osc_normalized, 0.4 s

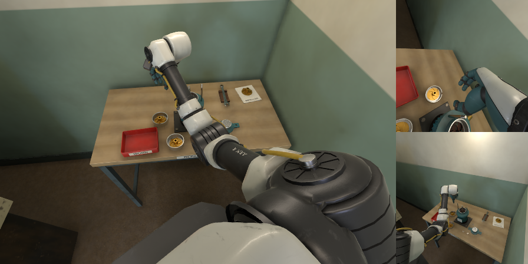R 628 -284 241, 1 0 -100, 99 14 1, 36, tips 15 20 124, 24 75 125, 6 67 125, -10 40 66, -21 39 59. Base. Head -36 54. Camera 55 -46 732, 47 -35 -81, -59 -81 0

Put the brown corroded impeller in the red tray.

[-0.258, -0.376, 0.084, 0.005, 0.003, 0.042, 0.79, 0.003, 0.017, -0.008, -0.003, -0.015, -0.009, 0.000, -0.018, -0.010, 0.000, -0.005, -0.005, 0.005, -0.001, 0.000, 0.000, 0.000, 0.000, 0.000, 0.000]
